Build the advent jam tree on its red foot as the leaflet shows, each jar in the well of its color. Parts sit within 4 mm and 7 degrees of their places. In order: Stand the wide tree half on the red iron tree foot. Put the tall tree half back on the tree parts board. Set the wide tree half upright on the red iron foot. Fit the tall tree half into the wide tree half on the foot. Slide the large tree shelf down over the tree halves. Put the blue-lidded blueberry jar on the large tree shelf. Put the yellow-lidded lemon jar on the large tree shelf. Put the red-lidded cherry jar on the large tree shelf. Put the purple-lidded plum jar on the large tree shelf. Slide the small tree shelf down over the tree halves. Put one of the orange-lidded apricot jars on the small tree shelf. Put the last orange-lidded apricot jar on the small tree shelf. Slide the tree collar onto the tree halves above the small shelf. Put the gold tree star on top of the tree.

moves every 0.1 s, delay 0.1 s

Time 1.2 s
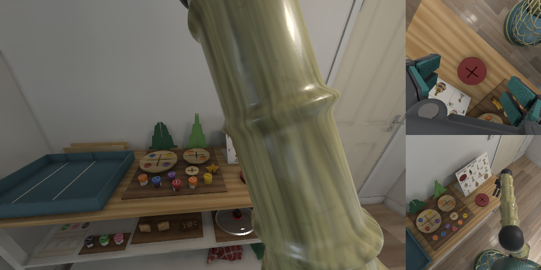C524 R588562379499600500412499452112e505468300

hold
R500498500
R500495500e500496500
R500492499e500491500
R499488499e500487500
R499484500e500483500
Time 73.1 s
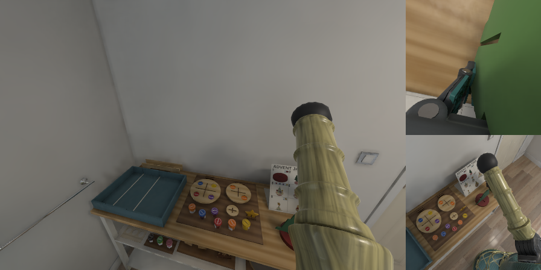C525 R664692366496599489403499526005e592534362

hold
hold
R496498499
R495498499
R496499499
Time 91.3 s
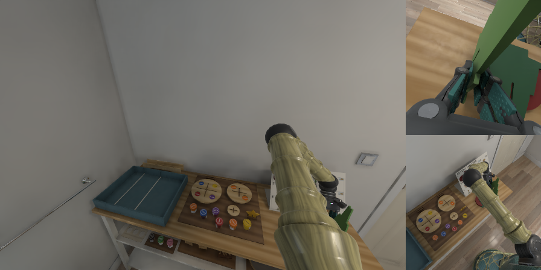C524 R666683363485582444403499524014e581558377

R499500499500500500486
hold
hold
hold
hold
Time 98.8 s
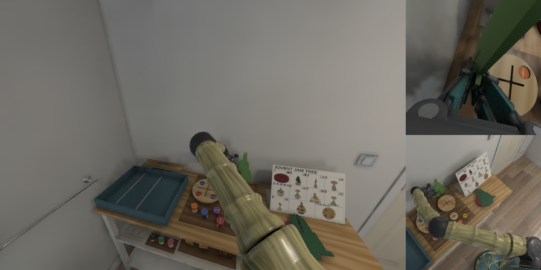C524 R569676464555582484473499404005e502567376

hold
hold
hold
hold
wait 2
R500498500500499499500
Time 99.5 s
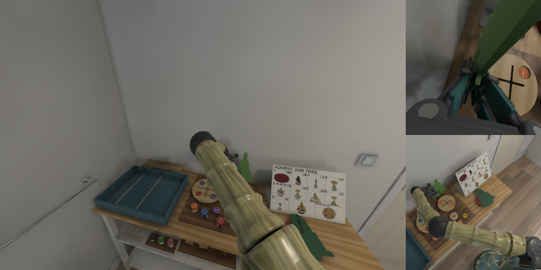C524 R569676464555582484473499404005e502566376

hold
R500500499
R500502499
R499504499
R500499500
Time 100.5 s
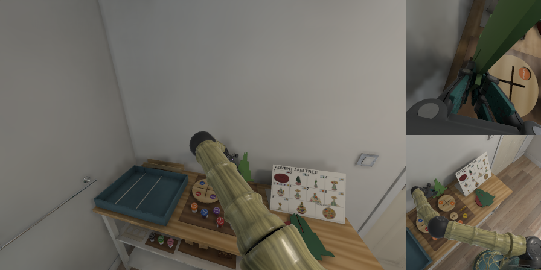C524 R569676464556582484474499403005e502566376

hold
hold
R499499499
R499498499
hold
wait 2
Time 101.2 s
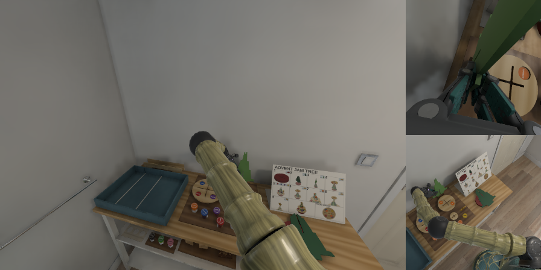C524 R569675464556582484474499403005e502566376

R500501499
R499502499
R499499499
hold
hold
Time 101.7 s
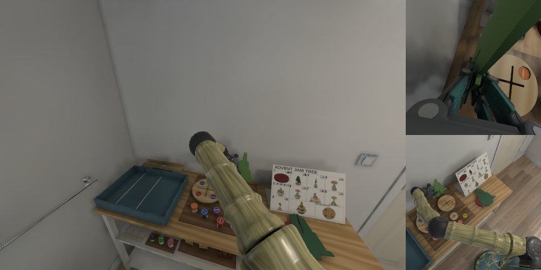C524 R569676464556581484474499403005e501566376

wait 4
R500500499
R500501499
hold
R500502500
R500501500
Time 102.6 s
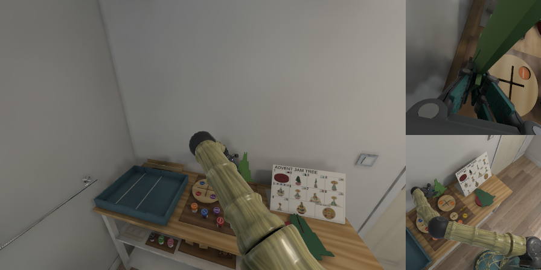C524 R569676464556582484474499403005e502566376

R500501501500501500500
hold
R501501501500499500500
hold
R501500501501500500500
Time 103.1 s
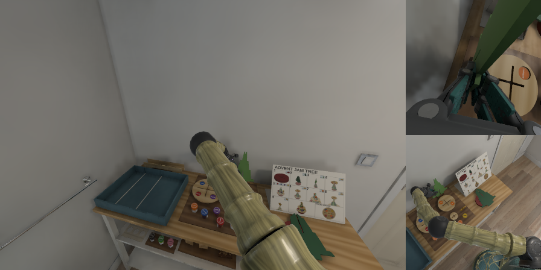C524 R569676464556581484474498403005e502567376

R500500501501501500500
R500501499500500500500
hold
R499500498
hold
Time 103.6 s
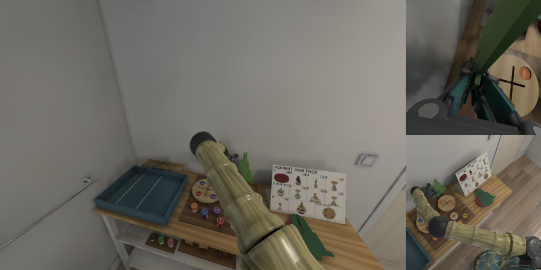C524 R569676464556582484474499403005e502567376

hold
R500499499
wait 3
R500500499
R499501499
R499502499
R499503499
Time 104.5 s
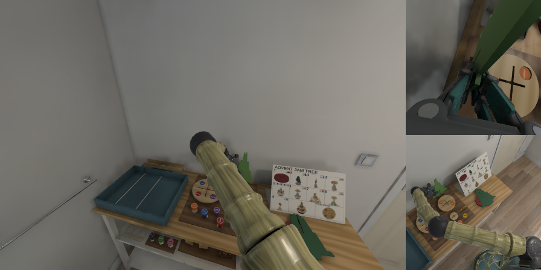C524 R569676464556582484474499403005e502567376

R500504499
R500504499
R500504499
R499504500
R499504500
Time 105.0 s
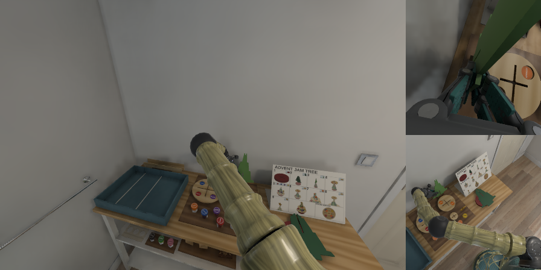C524 R569679464555582484474499403005e502568377

R499503499
R500502499
hold
hold
hold
R500500500500500500522
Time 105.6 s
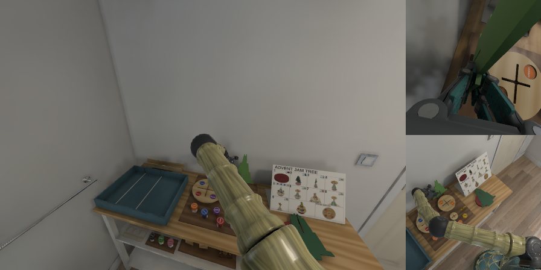C524 R569681464555582484474499403005e503569377

hold
hold
hold
R499499499
hold
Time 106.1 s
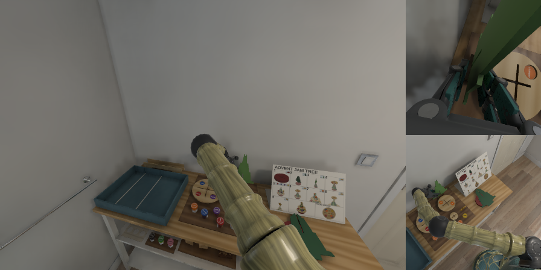C524 R569681464555582484474499403028e503570377

hold
R499498500
R498496500
R495491501
R493486501500500500512
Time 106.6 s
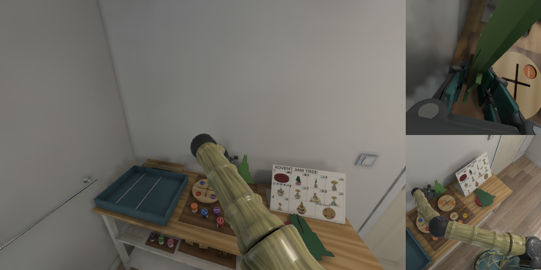C524 R568680464555582484474499403028e502569377

R490481502
R487477503
R485473504
R484472503
R486476503e492490495
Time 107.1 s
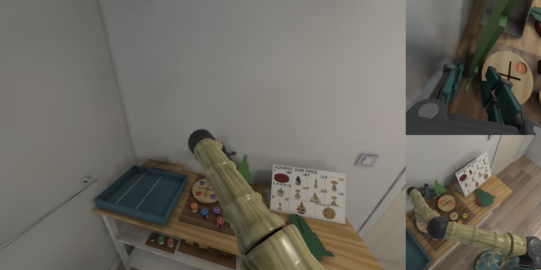C524 R563670466555582484474499403040e500563375

R491484502
R496492501
R499497500
hold
hold
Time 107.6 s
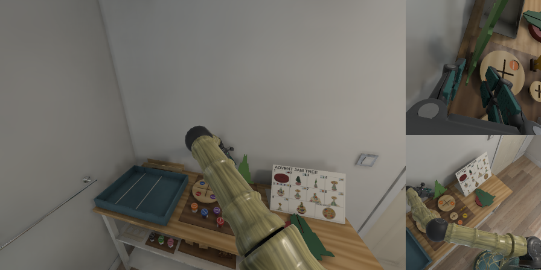C524 R559662467555582484474499403040e498559373

R499498499
R499495496
R499490493
R497482486
R495473478500501500504
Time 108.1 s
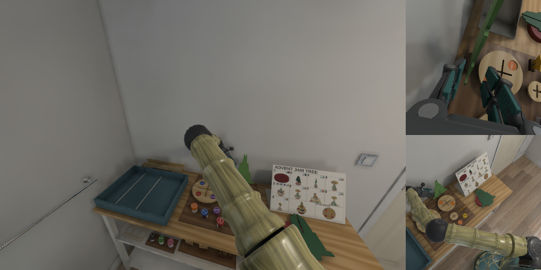C524 R558661465555582484474499403040e497557372

R493462470
R492455465e476457472
R491451461
R491450460
R491451461
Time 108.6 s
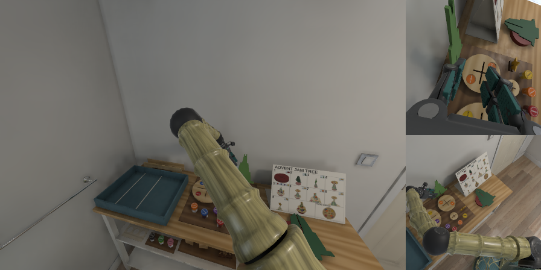C524 R555641449555582485474499403041e486535360

R492453461e481461464
R493458466
R493463471
R494469475
R496474479
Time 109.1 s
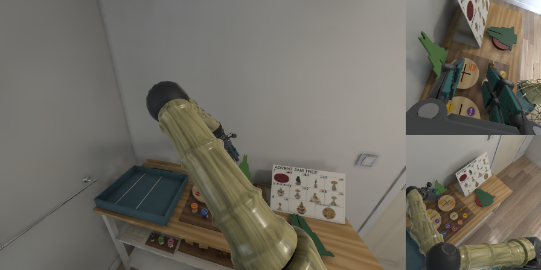C524 R551617431555582485474500403044e478515342

R497481484e500482484
R497487489e507482489
R498492493e507487494
R500495496
hold
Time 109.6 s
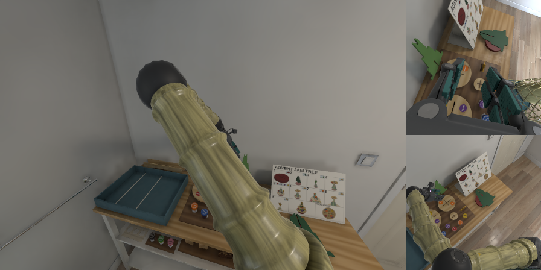C524 R550608423555582484474499403044e478505333

hold
hold
R500499500
hold
hold
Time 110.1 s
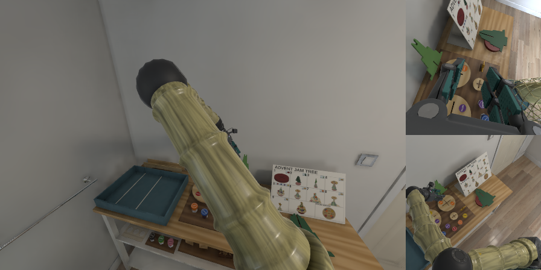C524 R550607423555582484474499404044e478505333

hold
R500500500
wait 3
B500500498
B500500490
B500500480
R503500500 B500500469
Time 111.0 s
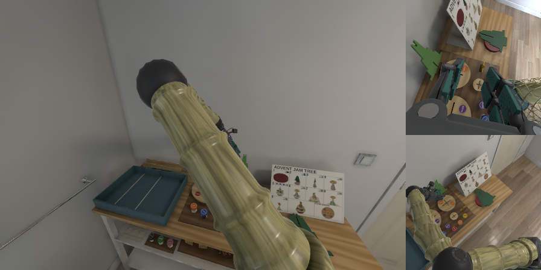C524 R550607423556582484474499404044e479505333

B500500459
R502500499 B500500450
R501499499 B500500442
R501499499 B500500435
B500500429
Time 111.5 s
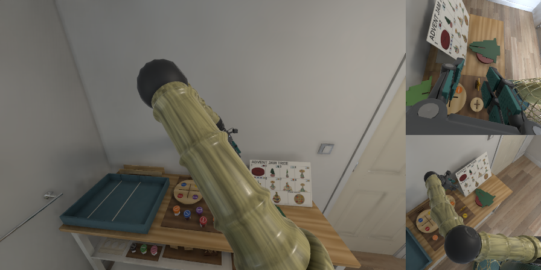C524 R550607423556582484474499404044e479505333

R501500499 B500500424
B500500421
B500500419
R500499499 B500500420
B500500421
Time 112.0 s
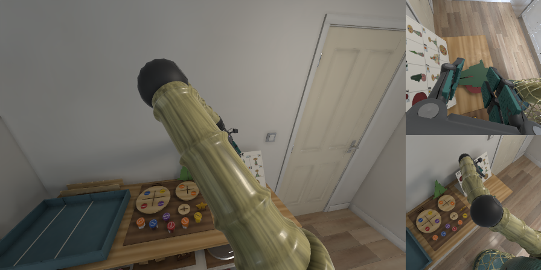C524 R551608423555582484474499404044e479504333

B500500424
B500500428
B500500436
B500500442
R498499500 B500500450
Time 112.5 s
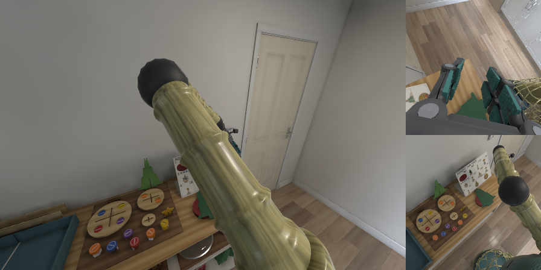C524 R551608423555582484474499404044e479504333

R498499500 B500500459
B500500469
R498500499 B500500480
R497499499 B500500491
R497499500
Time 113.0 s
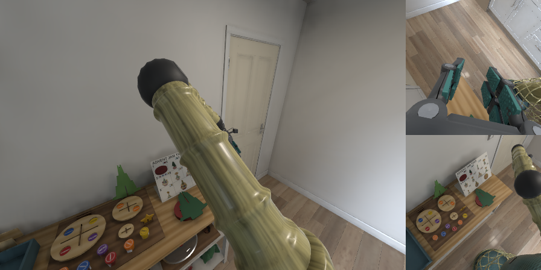C524 R550608423555582484474499404044e478504333

hold
hold
hold
hold
hold
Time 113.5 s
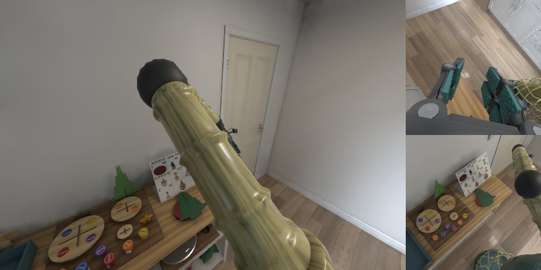C524 R550607423555582484474499404044e478505333

hold
hold
R499502500500501500500
R498504500501502500500
R496506500501504501500
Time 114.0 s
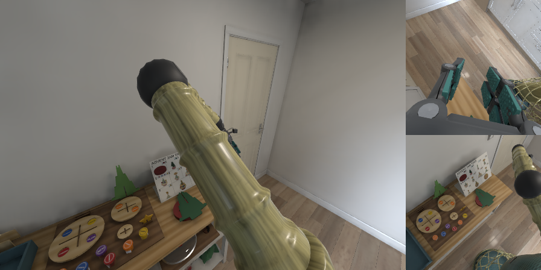C524 R550608423555582484473499404044e478505333

R495509500502505501500e505500505
R494512501502506501500e507500506
R493514501502507502500e506503508
R491516501503509502500e505504508
R490517501503511502500e507504509
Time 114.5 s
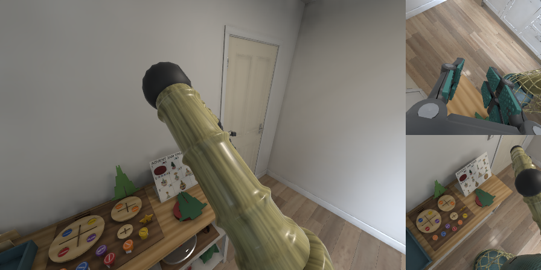C524 R547613423552583481464501407044e480506336

R489519501503512502500e508505511
R488521501503513502500e509505512
R486523500503514502500e509506512
R484525500503515502500e511507513
R483525499503517502500e512508514
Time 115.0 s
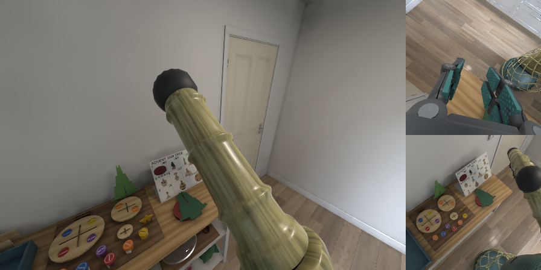C524 R541624424544586474443505418044e484509342

R483525499503519502500e512508515
R482526499503519502500e513508515
R480528498502520502500e515509516
R479528498502522501500e516511517
R478526498501523501500e516511517
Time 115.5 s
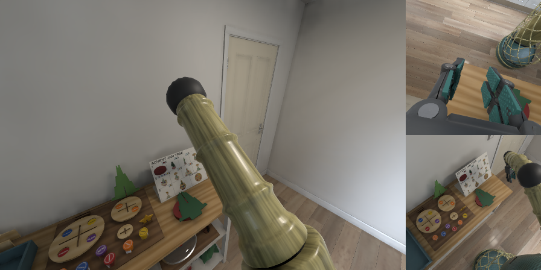C524 R531638423531588465418506442044e491514350

R477526497500524500500e517512517
R476525497499525500500e518512517
R476525497499525500500e518513517
R475524496498526499500e519513517
R475522496496526498500e520515517
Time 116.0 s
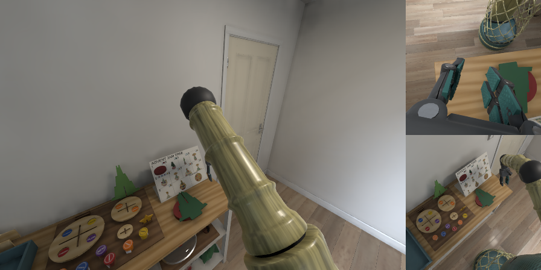C524 R518652422514588454402507484044e499521359

R475519497495526498500e521515516
R476518498495527498500e521515516
R475516498494528497500e521515515
R476514498492527496500e522516515
R477512499491526496500e523517515
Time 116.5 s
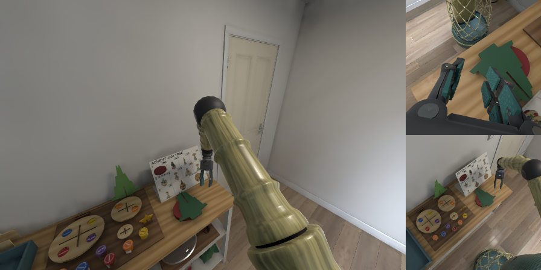C524 R504663421493583444406514532044e509530368

R477510500490527496500e524517515
R478508500489527496500e523516513
R480505502488525495500e522517512
R482504503487524495500e523518512
R482502504486524495500e522518511
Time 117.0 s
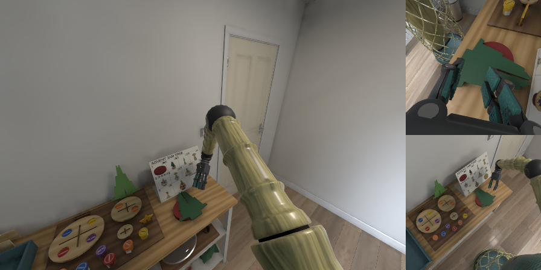C524 R493667421472572437433533567044e520539375

R484501505485523495500e523518510
R486499506485522495500e522517509
R488497507485521495500e522515508
R490496507485519495500e522516508
R492495508484518495500e522515506
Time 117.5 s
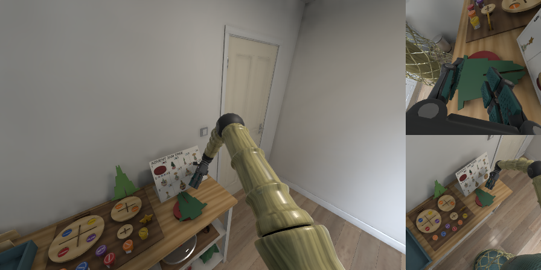C524 R484668424452558434468558575044e531548380

R493495508484517495500e520515506
R495494509485516496500e519513505
R496493509485515496500e519512504
R498493509485513496500e519514504
R499492509485512497500e517511502
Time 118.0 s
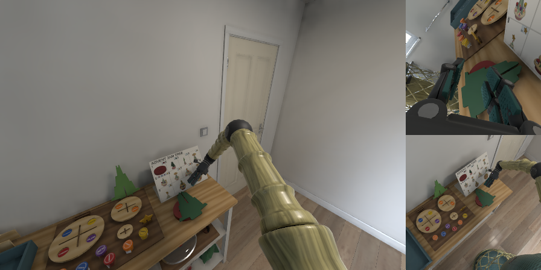C524 R481665429437544436496580559044e541556383

R500493509486511497500e515512503
R501493509487510497500e515510502
R501493508488509498500e514510502
R502493508489508498500e513508501
R502493507490507498500e511508502
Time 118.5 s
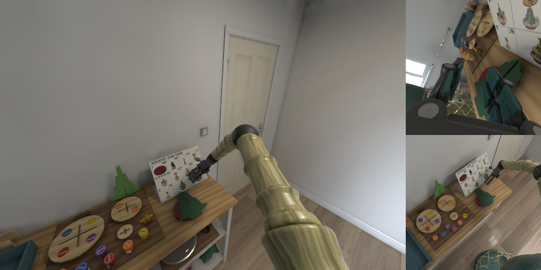C524 R482661434427532439510593536044e549562384

R502494506490506498500e510507501
R502495505491505499500e509508501
R502496505493504499500e507507501
R502496504495503499500
R501496503496503499500
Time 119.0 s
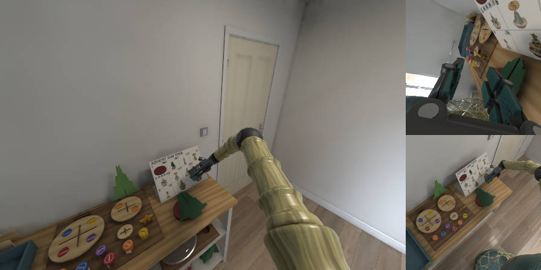C524 R483658438422524442516597518044e554565384

R501497502497502500500
R501498501498501500500
hold
R499500499
hold
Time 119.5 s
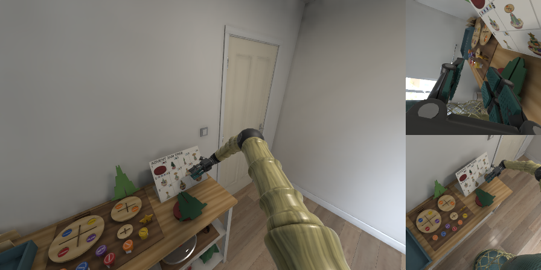C524 R484657439421522443517598513044e555566384

hold
R500506499
R500514499
R500527499
R499536500
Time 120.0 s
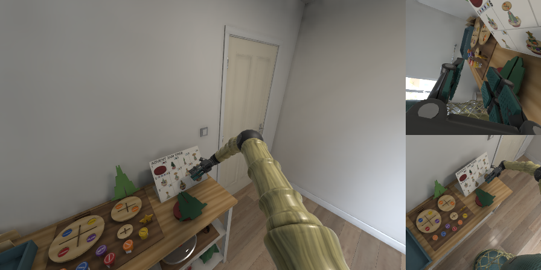C524 R484660439421522443517598513044e554568385

R499542499
R500540499
R500531499
R499518500
R499508499
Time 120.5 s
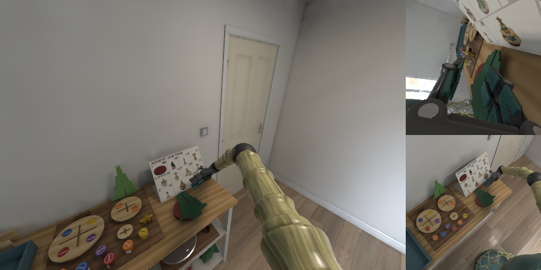C524 R484680439421521443517598513044e550586385

hold
hold
hold
hold
hold
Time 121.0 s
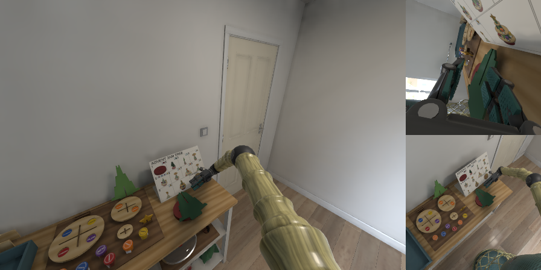C524 R484682439421521443517598513044e550588386

R499502499
R497506498
R495512496
R493516496500501500500
R492519495
R491519494
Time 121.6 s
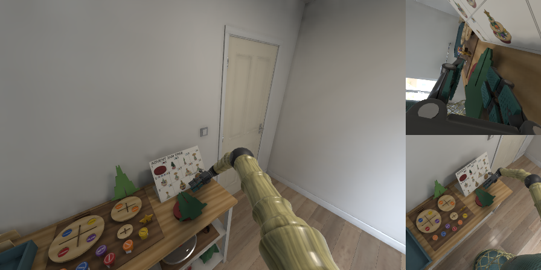C524 R482687438420521443517598513044e548592385

R489514492
R488509491
R488505491
R489503492
R490500493
